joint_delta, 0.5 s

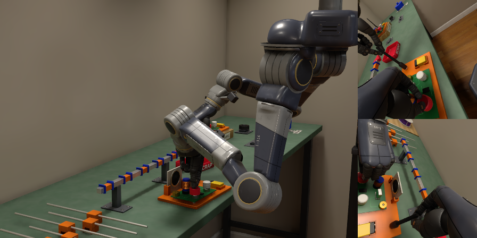R joints 43 55 -83 110 48 -72 15, 441 -47 138, 0 0 -100, 71 71 0, 0, tips 14 42 123, 16 53 125, 6 45 69, -10 41 62, -22 41 56. L joints 67 22 -77 109 55 -92 -54, 367 112 67, 1 0 -100, -19 98 0, 0, tips 15 -36 124, 16 -56 125, 7 -44 74, -10 -41 66, -22 -39 60. Torso joints 623. Base. Camera -263 1385 533, 47 -86 -19, -88 -48 1

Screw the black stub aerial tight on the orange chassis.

R495501502500503499502504t495492501i505505500m500500499r500500500l500500500 L512489491482491509479500t501497500i501506498m500500500r500500500l500500500 T499 B500500500
